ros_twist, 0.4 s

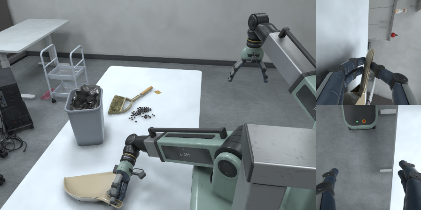R 536 94 307, 0 0 -100, 0 100 0, 126, tips 0 -75 146, 12 74 147, -12 74 147. L 24 568 48, -95 10 -29, -29 2 96, 6, tips 0 10 145, 12 -12 146, -12 -14 146. Camera -549 305 832, 83 14 -53, 16 -99 -1

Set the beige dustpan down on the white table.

right_twist: {linear: {x: 0.000, y: 0.000, z: 0.000}, angular: {x: 0.00, y: 0.00, z: 0.00}}
right_gripper: {position: 0.126}
right_thumb: {thumb_x: 0.000, thumb_y: 0.000, thumb_z: 0.000}
right_index: {index_x: 0.000, index_y: 0.000, index_z: 0.000}
right_middle: {middle_x: 0.000, middle_y: 0.000, middle_z: 0.000}
left_twist: {linear: {x: 0.000, y: 0.000, z: 0.000}, angular: {x: 0.00, y: 0.00, z: 0.00}}
left_gripper: {position: 0.003}
left_thumb: {thumb_x: 0.000, thumb_y: 0.077, thumb_z: 0.046}
left_index: {index_x: 0.000, index_y: -0.069, index_z: 0.037}
left_middle: {middle_x: 0.000, middle_y: -0.068, middle_z: 0.034}
